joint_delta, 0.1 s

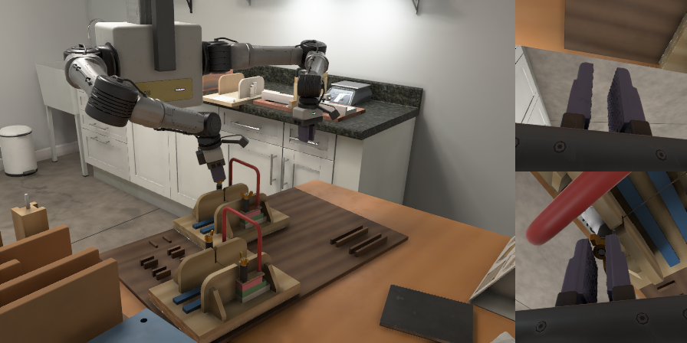R joints 88 12 -114 120 -113 59 48, 342 50 168, 5 24 -97, 92 -39 -5, 12. L joints 95 78 -107 127 84 -81 -126, 378 374 251, 0 0 -100, 9 -100 0, 18. Torso joints 533. Base. Camera 1475 -659 698, -74 56 -36, 60 80 3

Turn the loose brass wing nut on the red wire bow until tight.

R457517540499488543732499 L498500499500498502500500 T502 B500500500
